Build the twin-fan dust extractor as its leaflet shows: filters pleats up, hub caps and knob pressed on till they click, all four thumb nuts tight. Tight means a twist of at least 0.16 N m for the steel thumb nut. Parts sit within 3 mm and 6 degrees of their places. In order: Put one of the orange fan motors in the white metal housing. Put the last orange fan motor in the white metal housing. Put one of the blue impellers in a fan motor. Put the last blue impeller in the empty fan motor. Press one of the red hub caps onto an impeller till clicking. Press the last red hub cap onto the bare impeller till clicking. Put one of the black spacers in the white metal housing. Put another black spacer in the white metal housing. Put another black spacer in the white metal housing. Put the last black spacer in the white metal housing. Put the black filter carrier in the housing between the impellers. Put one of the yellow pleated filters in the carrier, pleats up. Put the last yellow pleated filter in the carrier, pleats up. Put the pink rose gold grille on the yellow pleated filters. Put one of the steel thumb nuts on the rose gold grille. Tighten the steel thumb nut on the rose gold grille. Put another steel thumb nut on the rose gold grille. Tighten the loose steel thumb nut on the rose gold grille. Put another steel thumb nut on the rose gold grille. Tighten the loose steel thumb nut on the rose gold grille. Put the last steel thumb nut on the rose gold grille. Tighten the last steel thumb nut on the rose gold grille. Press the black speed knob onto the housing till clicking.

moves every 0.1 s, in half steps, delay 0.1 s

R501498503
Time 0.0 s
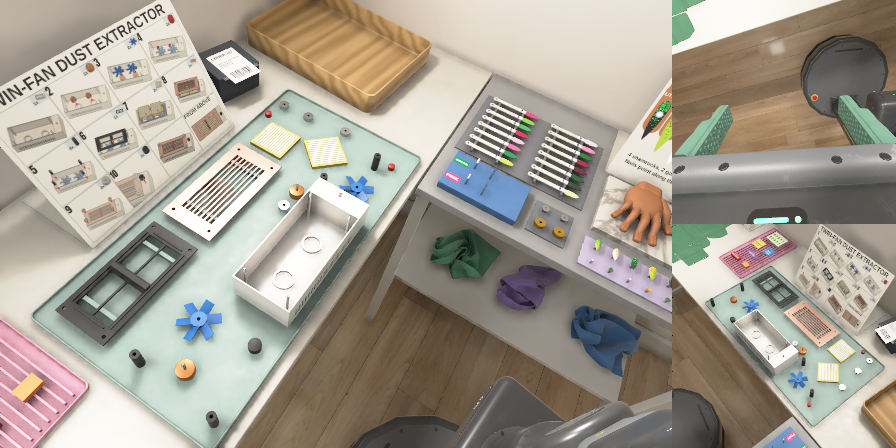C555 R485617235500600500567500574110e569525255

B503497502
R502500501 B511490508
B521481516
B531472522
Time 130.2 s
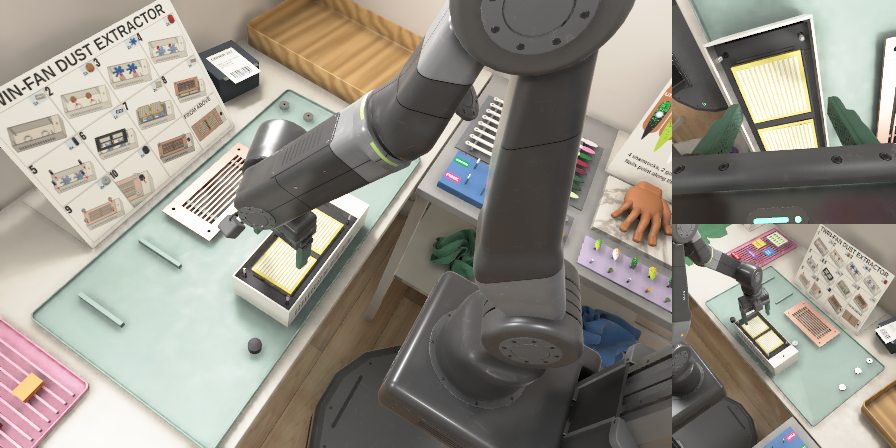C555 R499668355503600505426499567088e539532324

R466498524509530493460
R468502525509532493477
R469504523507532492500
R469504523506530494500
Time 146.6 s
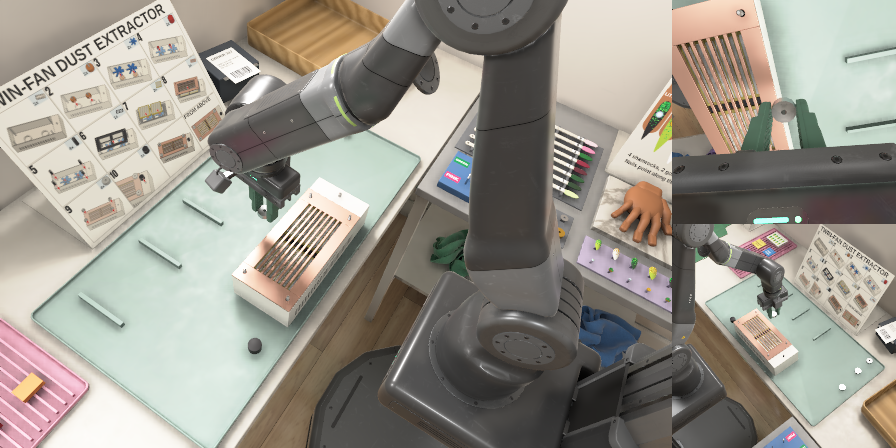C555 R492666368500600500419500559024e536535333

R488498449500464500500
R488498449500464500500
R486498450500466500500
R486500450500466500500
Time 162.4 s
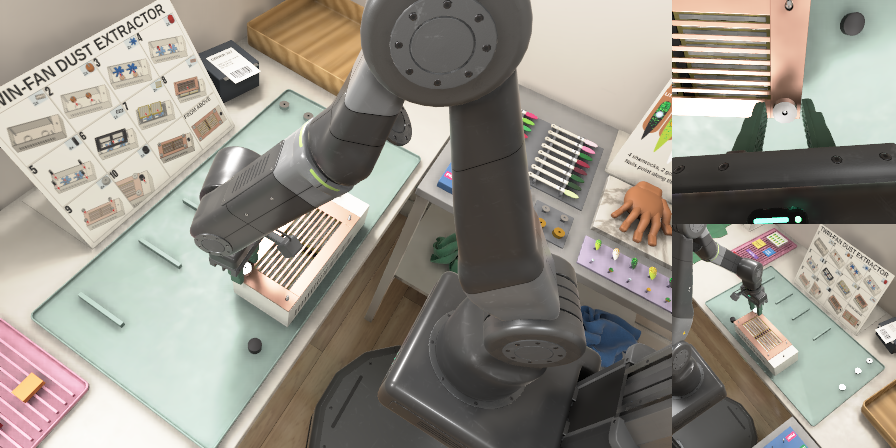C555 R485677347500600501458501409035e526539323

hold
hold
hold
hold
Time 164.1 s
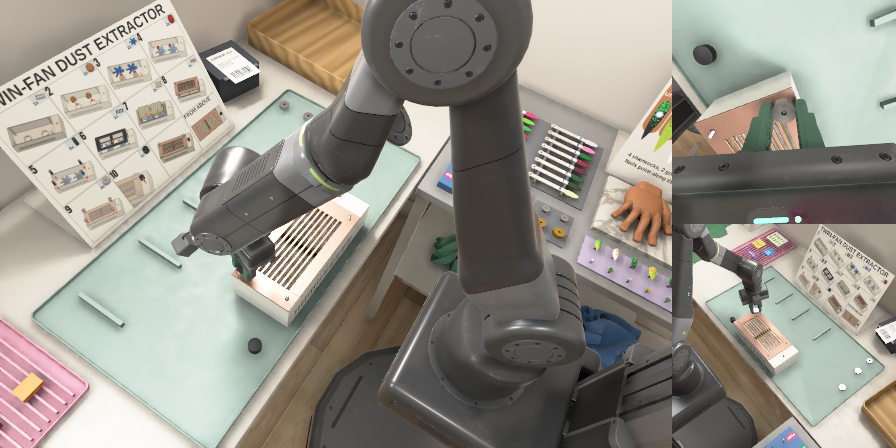C555 R485677347500600500442500582022e526539323

R504498501500608500500
R504498501500608500500
R504498501500608500500
R504498501500610500500
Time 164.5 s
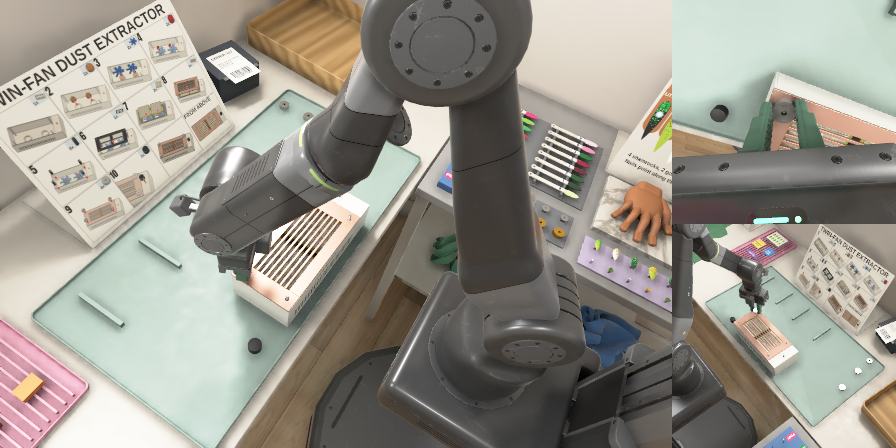C555 R485677347500600500520500598022e526539323

R504498501500610500500
R504498501500608500500
R504498501500608500500
R504498501500610500500
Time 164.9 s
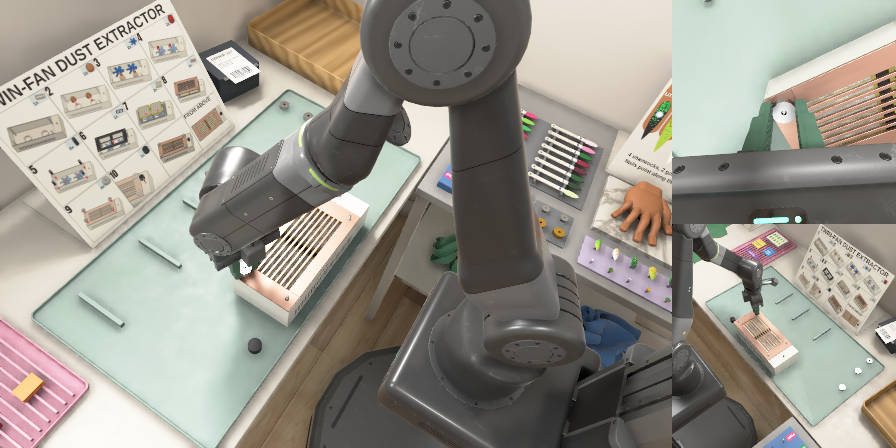C555 R485677347500600500585500552022e526539323

R504498501500610500500
R504498501500608500500
R504498501500608500500
R504498501500610500500
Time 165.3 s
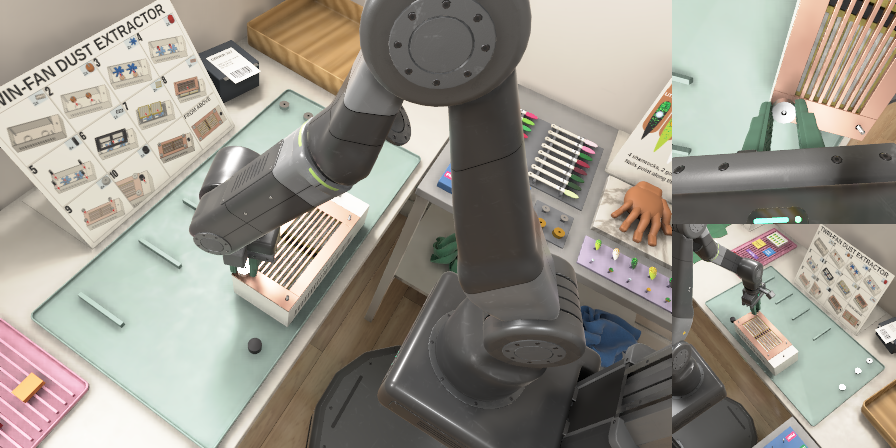C555 R485677347500600500596500473022e526539323

R504498501502610501500
R504498501502608501500
R504498501500608500500
R504498501500602500513
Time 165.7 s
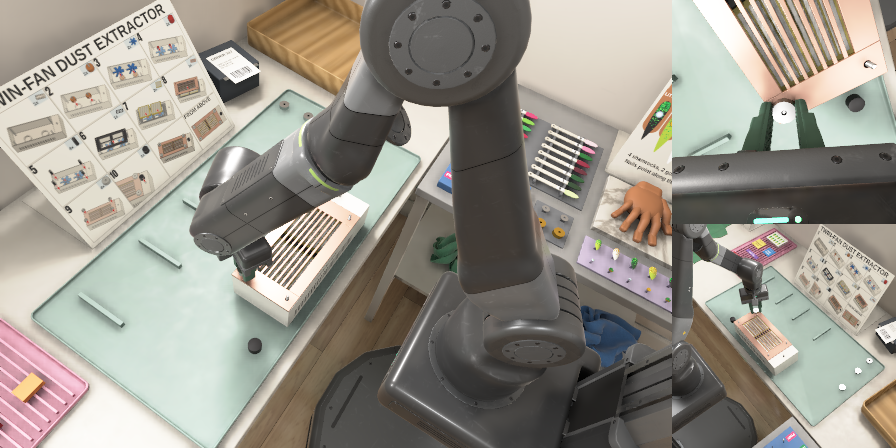C555 R485677347500600500546500411022e526539323

R504498501500564500500
hold
hold
R503498499502500501500
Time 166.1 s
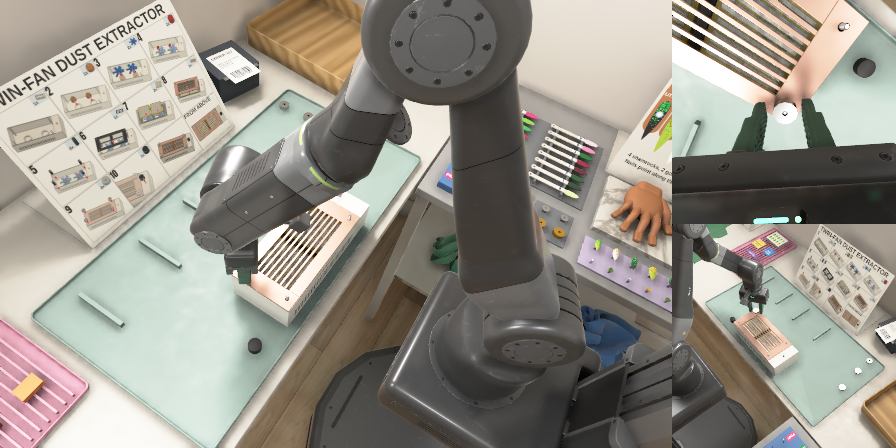C555 R486677347500600500509500400035e526539323

hold
hold
hold
R500500500500454500500
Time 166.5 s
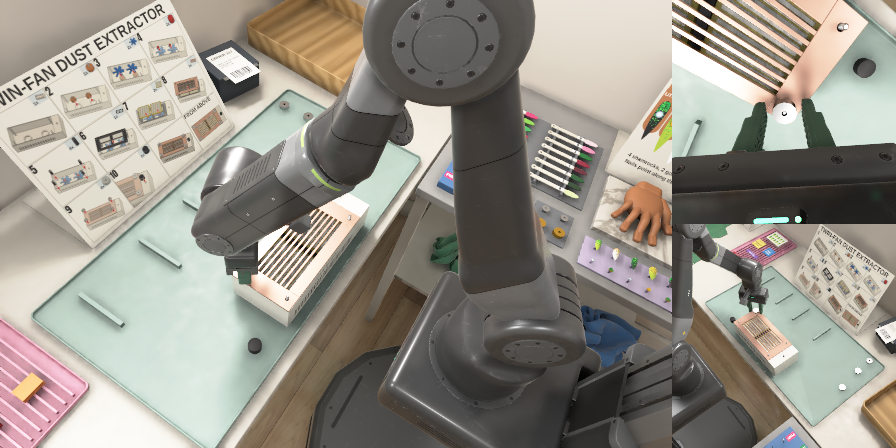C555 R486677347500600501508501400035e526539323

R500500500500408500500
R502498501500392500500
R503498499500392500500
R503498499498392499500
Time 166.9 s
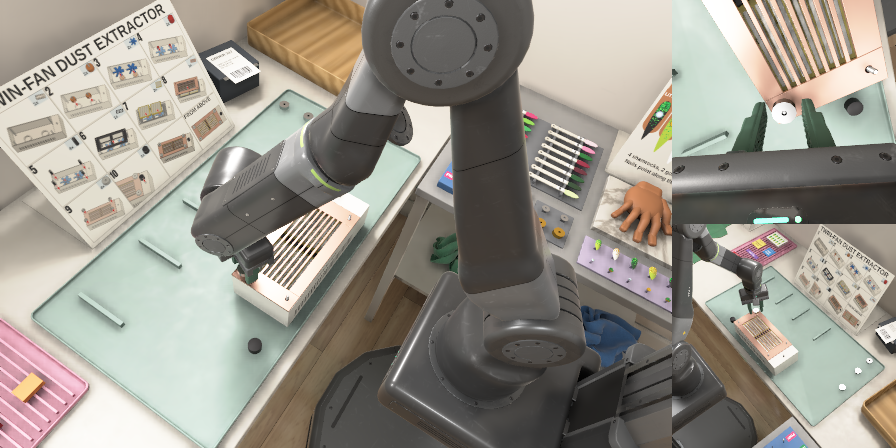C555 R485677347500600501567501425035e526539323

R502500501498392499500
R502500501500390500500
R502498501500390500500
R503498499500392500500
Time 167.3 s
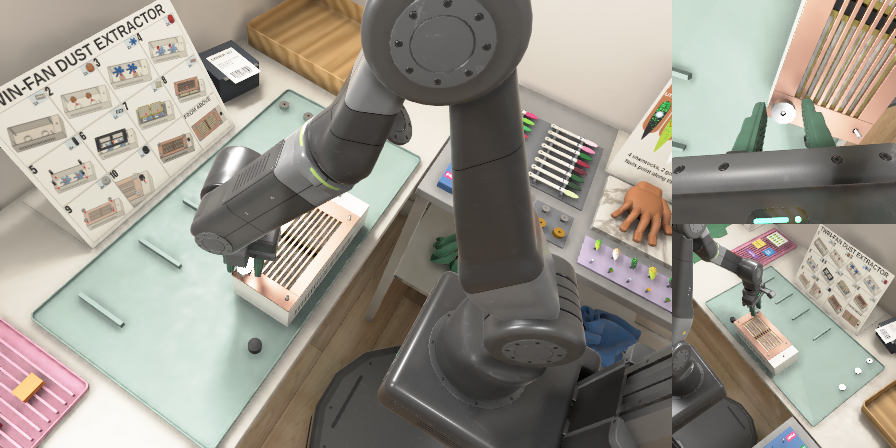C555 R485677347500600500600500499035e526539323

R502498501500392500500
R502498501500392500500
R502498501500392500500
R503500499500390500500
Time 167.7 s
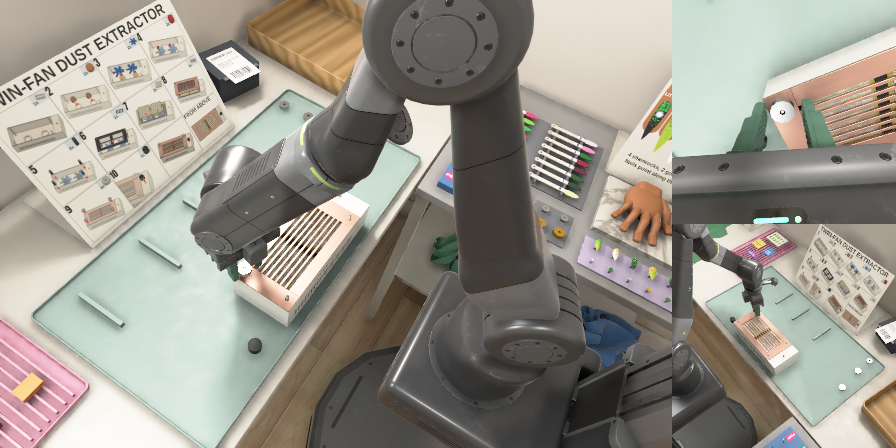C555 R485677347500600500570500572035e526539323

R503500499500390500500
R500500500500392500500
R500498500500392500500
R502498501500392500500
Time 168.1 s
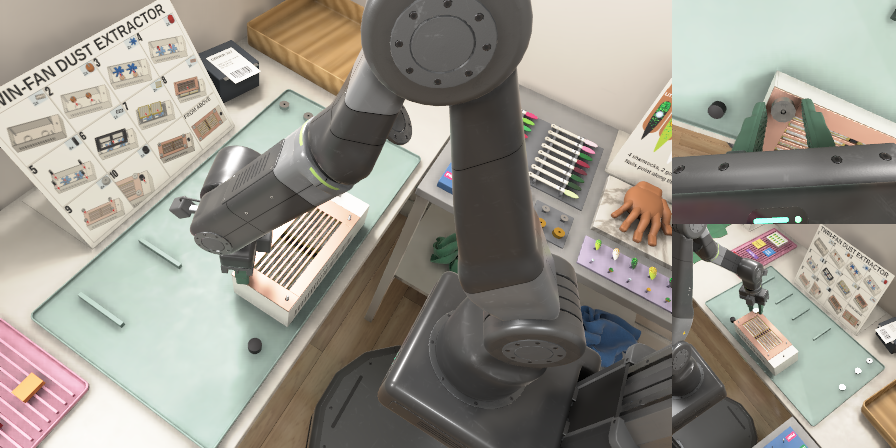C555 R485677347500600500494500600035e526539323

R503498499500392500500
R503498499502390501500
R502498501502390501500
R502500501500392500500
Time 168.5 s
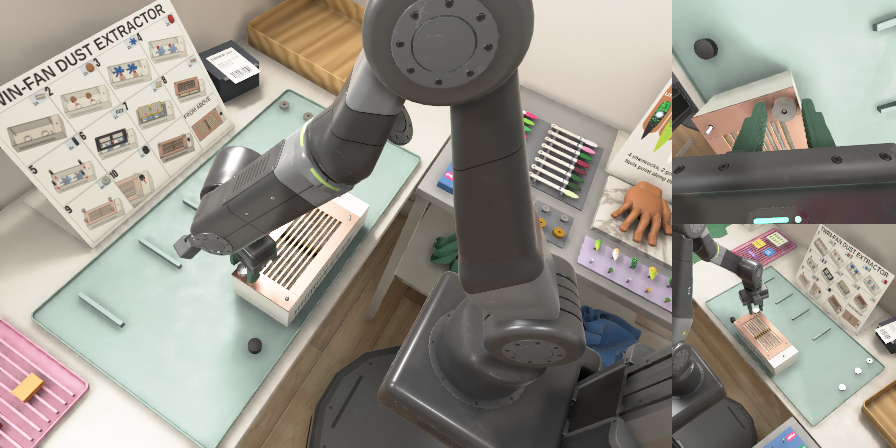C555 R485677347500600501423500564035e526539323

R502500501500392500500
R503498499500392500500
R503498499500390500500
R502500501500390500500
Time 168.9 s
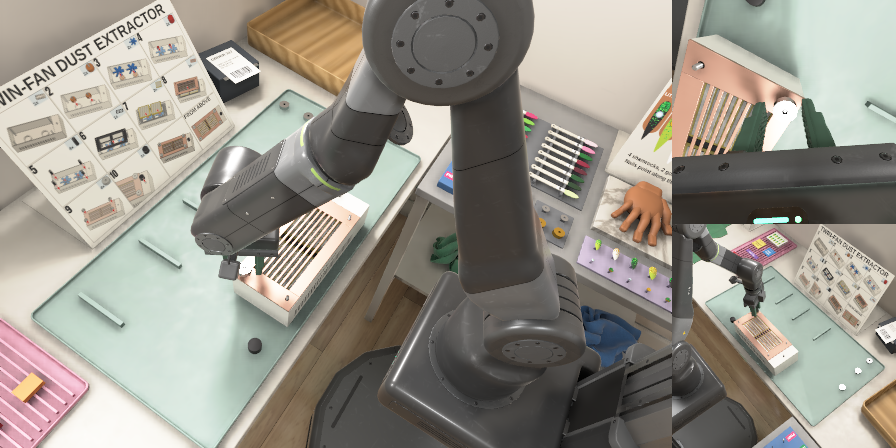C555 R485677347500600500401500487035e526539323

R502500501500392500500
R502498501500392500500
R503498499500398500500
R501498498500436500500
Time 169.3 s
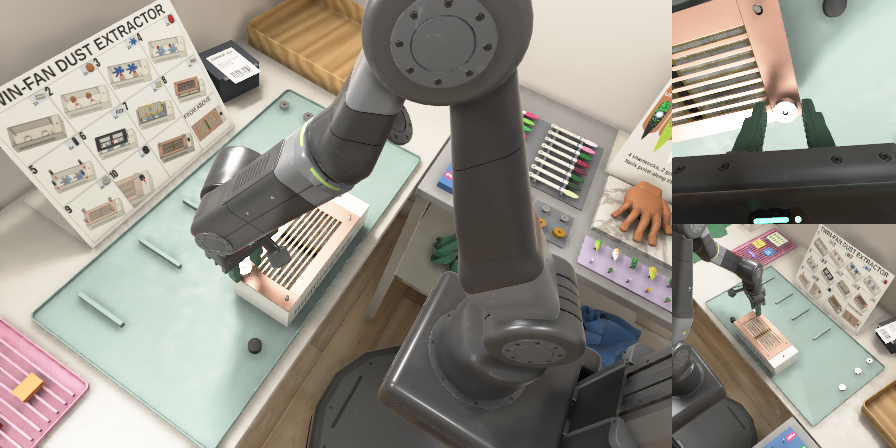C555 R485677347500600500442500419035e526539323

hold
R502500501
R502500501500500500474
hold
hold
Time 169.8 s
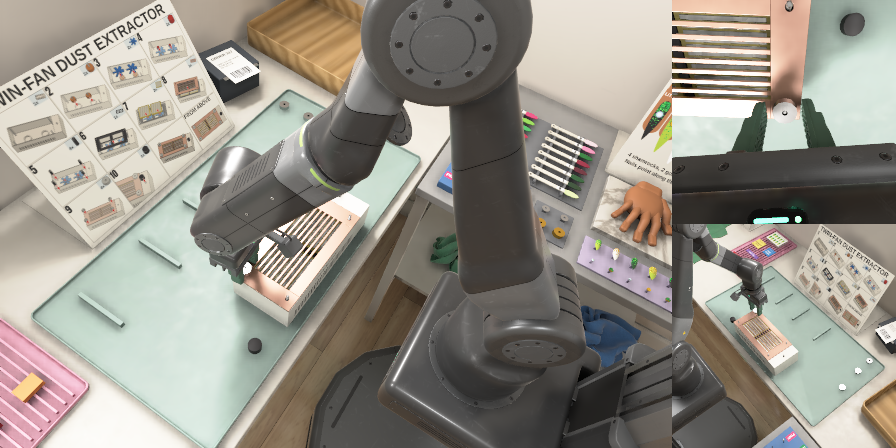C555 R485677347500600500458500409035e526539323

hold
hold
hold
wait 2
R504498501500546500500
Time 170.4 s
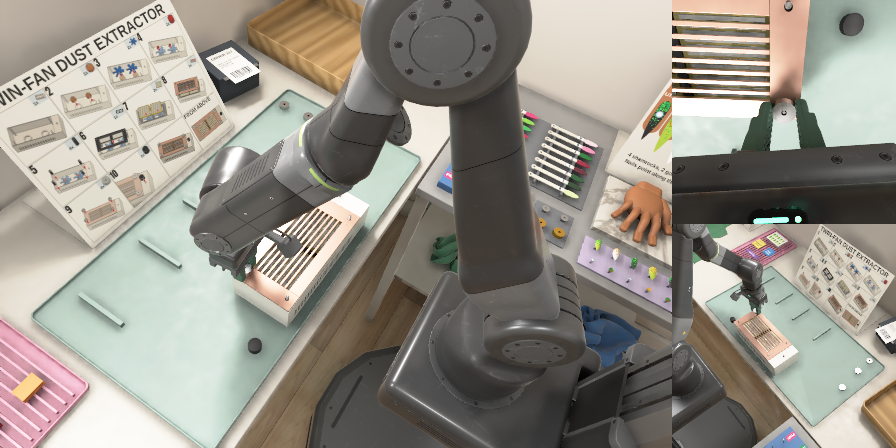C555 R485677347500600500458500409023e526539323

R504498501500592500500
R502498501502608501500
R502498501502610501500
R504498501500610500500
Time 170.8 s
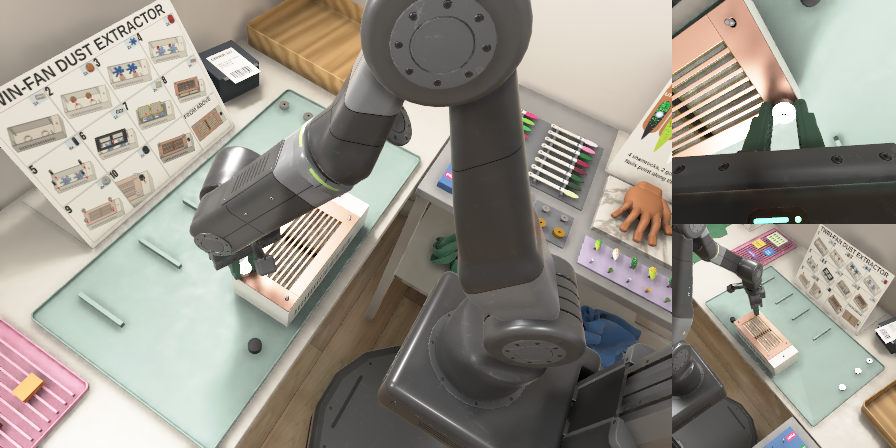C555 R485677346500600500412500453022e526539323

R504498501500610500500
R504498501500610500500
R504498501500608500500
R504498501500608500500
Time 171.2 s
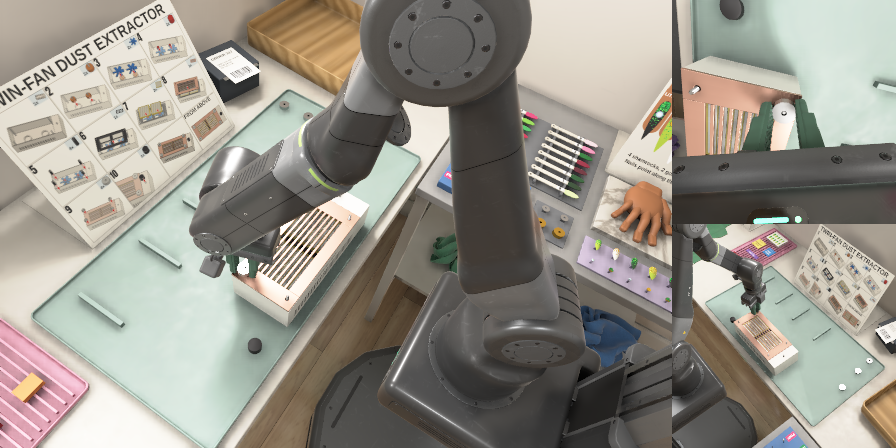C555 R485677346500600500406500533022e526539323

R504498501500610500500
R506498502500610500500
R506498502500608500500
R506498502500608500500
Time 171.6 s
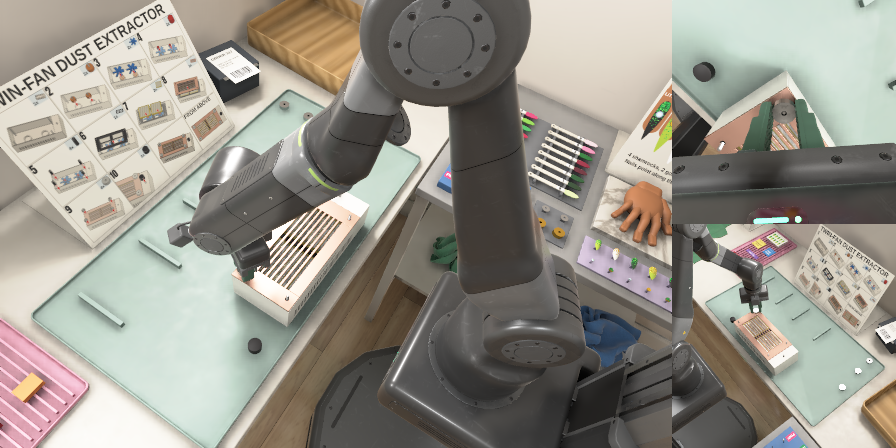C555 R485677347500600500460500591022e526539323

R506498502500610500500
R506498500500610500500
R506498500500610500500
R506498500500610500500
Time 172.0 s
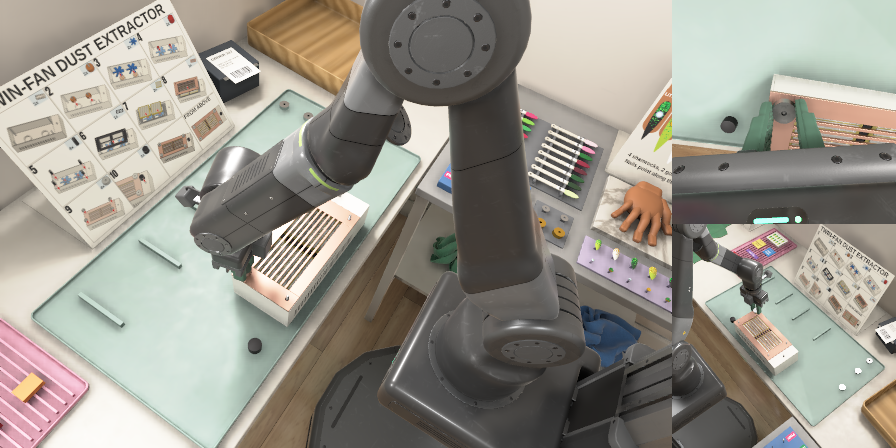C555 R485677347499600500540500592022e526539323

R506498500500610500500
R504498499500610500500
R504498499498604499500
R502498501500490500500
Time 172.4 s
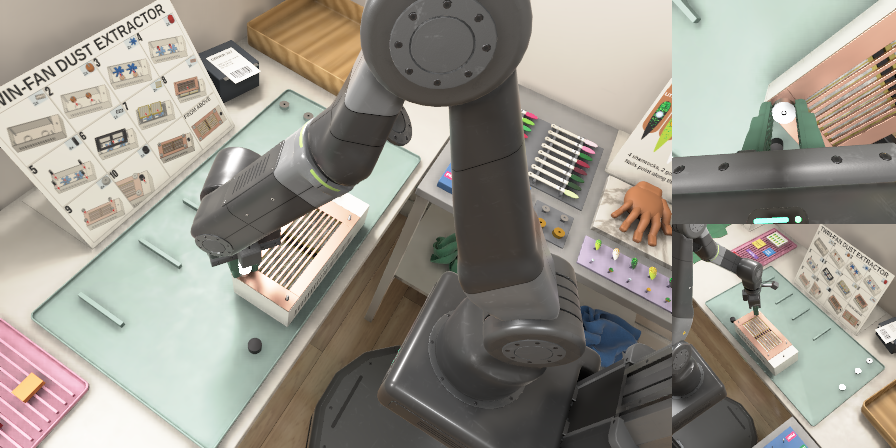C555 R485677347500600501594500534023e526539323

hold
hold
hold
hold
R503500499500520500500
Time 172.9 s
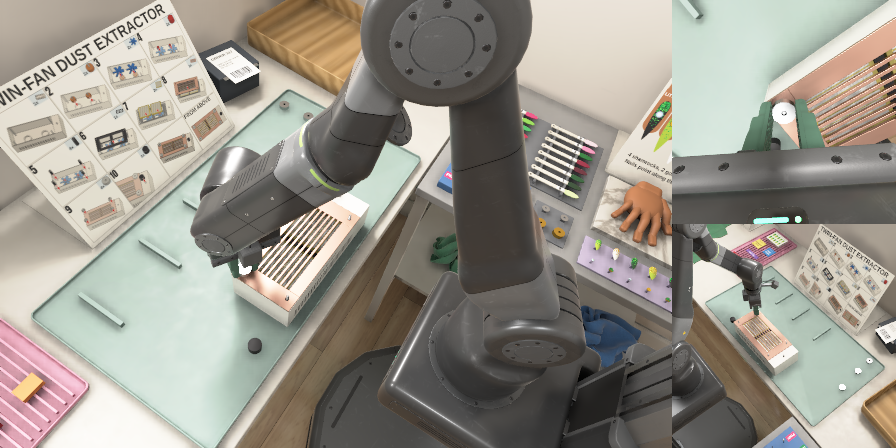C555 R485677347500600501588500547022e526539323

R503500499500540500500
R502500501500548500500
R502498501499544502513
R502498501499528502500
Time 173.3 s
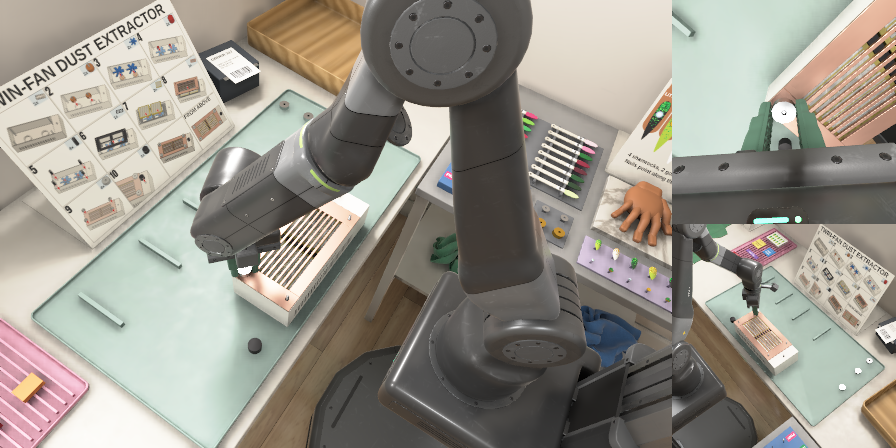C555 R485677347500600501596500526023e526539323

R502498501500512500500
hold
hold
hold
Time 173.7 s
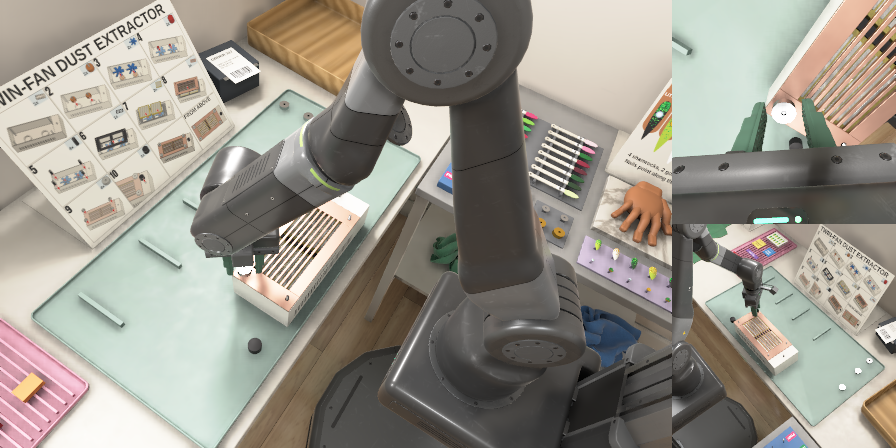C555 R485677347500600501599500514036e526539323

R503480499
R503462503500496500504
R503454520500488500500
R504458542500480500500
R506476566500478500500
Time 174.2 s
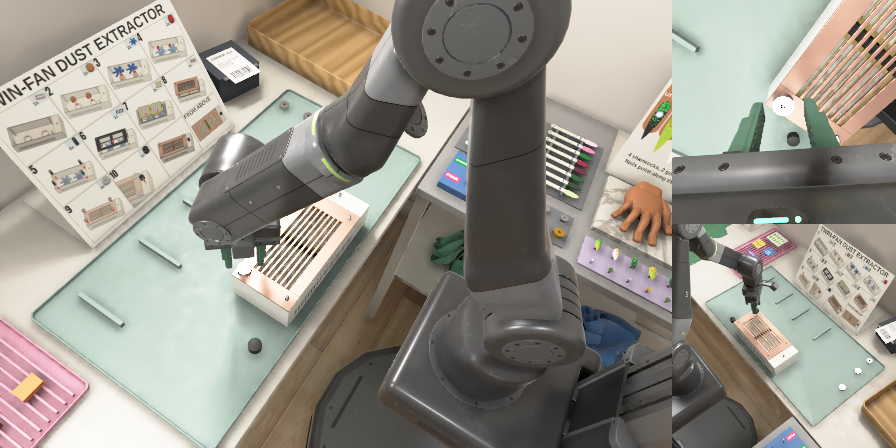C555 R485671349500600501598500518040e531536323

R508496586500478500500
R508508596500478500500
R509510601500476500500
R510512603502476501500
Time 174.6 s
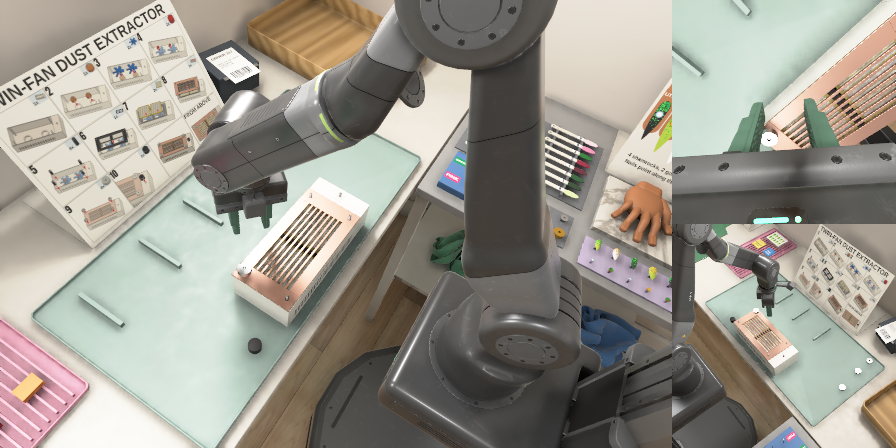C555 R487669366499600500594500534040e532537332

R510512603502478501500
R511512601502478501500
R509510601502476501500
R509510601501476498500
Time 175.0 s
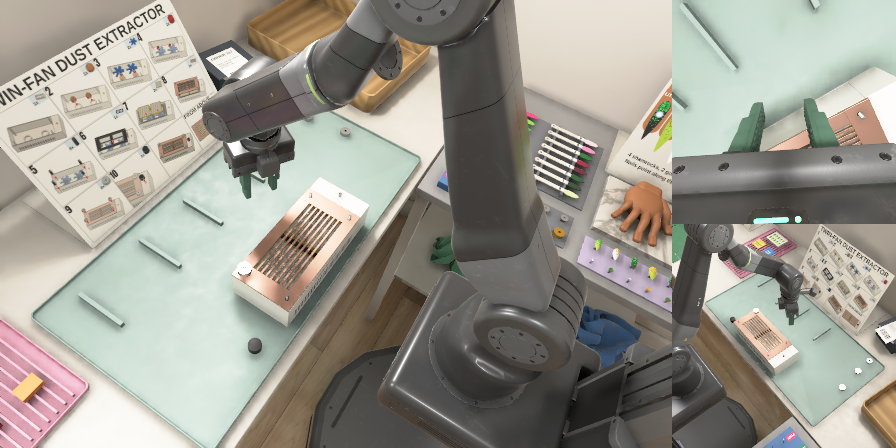C555 R488672389499600500586501550040e530542345

R508510603501478498500
R511512601502478501500
R511512601502478501500
R509510601502478501500
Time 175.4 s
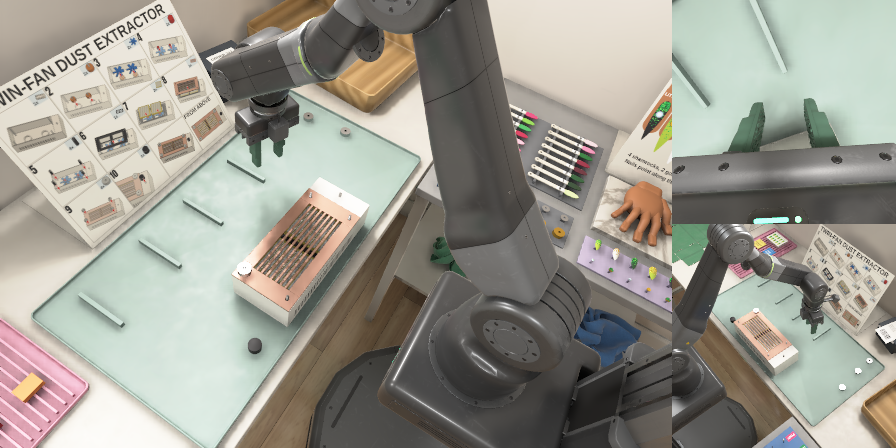C555 R490674411499600500576501565040e528549358

R509510601500478500500
R509512601500476500500
R509512601502476501500
R509510601502478501500
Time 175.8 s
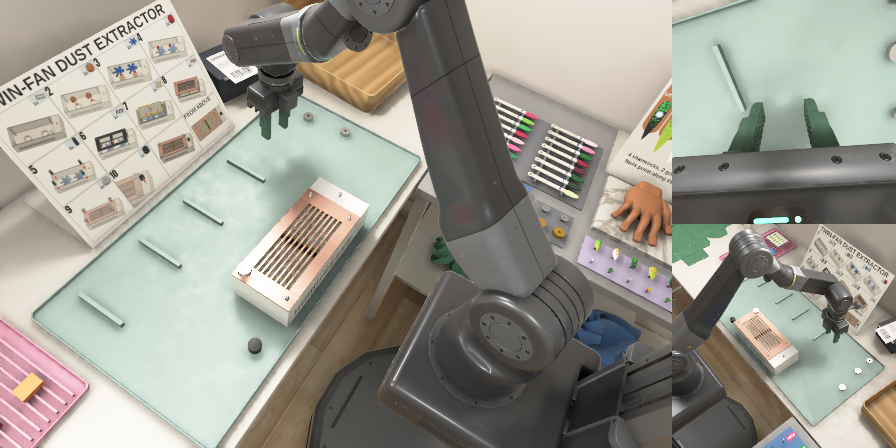C555 R492677434499600499564501577040e528559372

R509510601503478499500
R507512598503478499500
R508510592502478501500
R508508579500478500500
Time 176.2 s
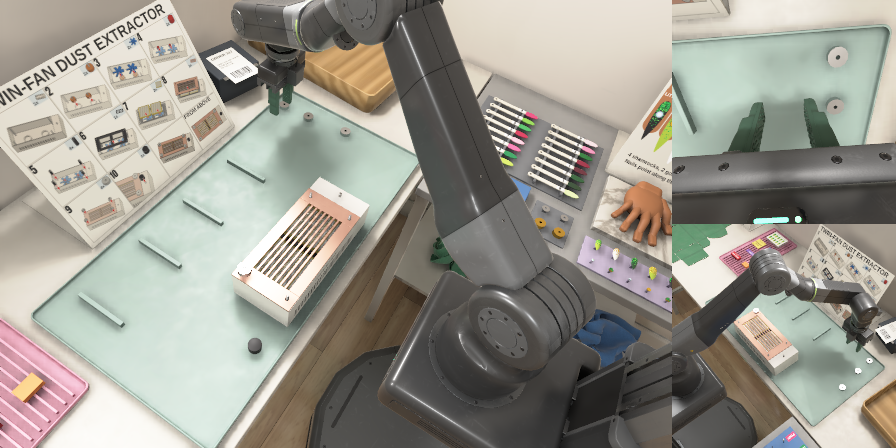C555 R494680456500600500549500587040e528572385

R505506563500476500500
R503504546502476501500
R504502529502480501500
R504500514502488501500
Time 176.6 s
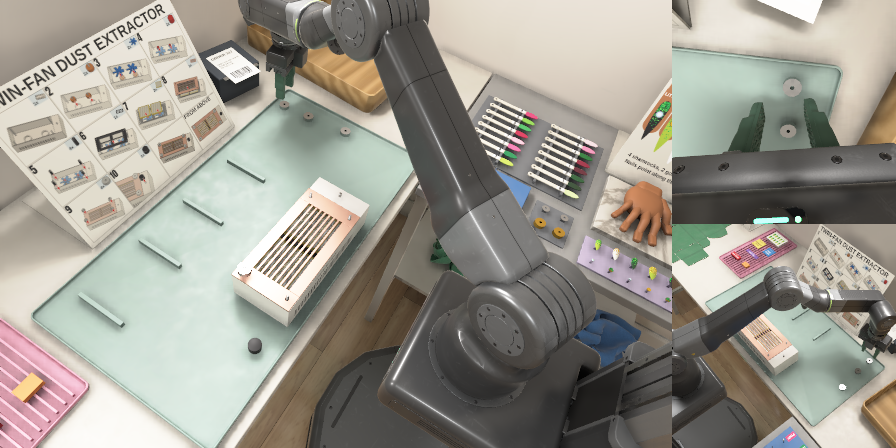C555 R495682471500600499533501594040e528584393

hold
R499496497
hold
hold
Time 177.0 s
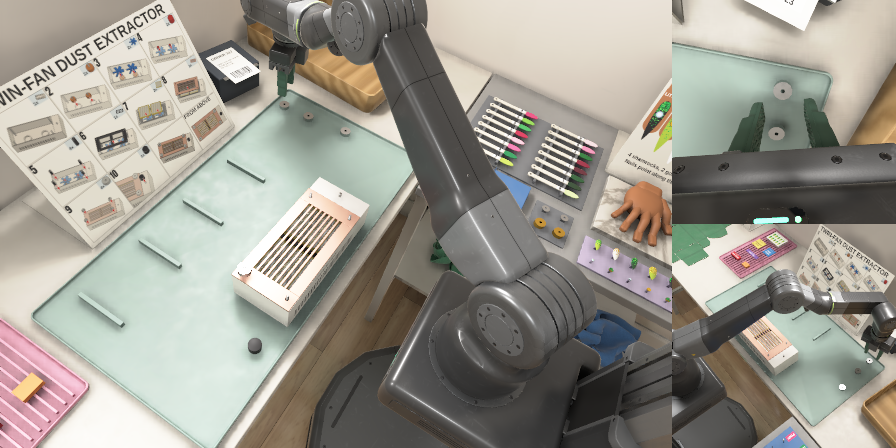C555 R496682473500600500528500596040e528586394

hold
hold
R499496496
hold
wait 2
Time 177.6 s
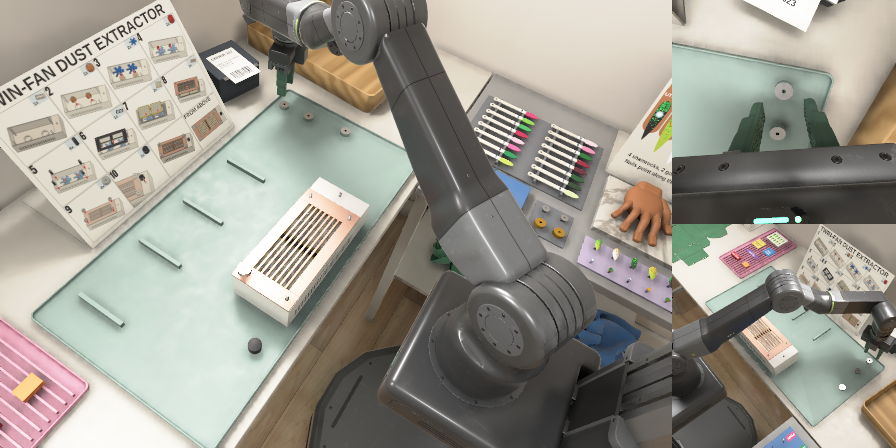C555 R495681473500600500528500596040e528585394

R499518497
R499538497
R501550498
R501552498
R501542498
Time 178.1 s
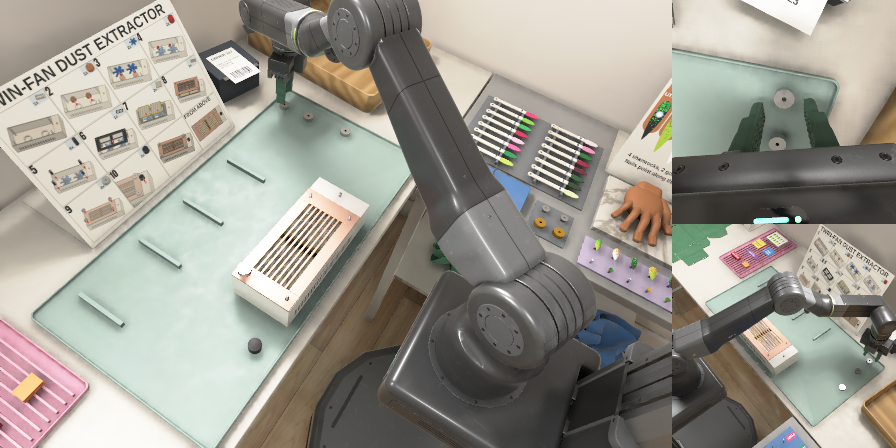C555 R495689473500600500528500596040e527589396

R501528498
R501512498
hold
hold
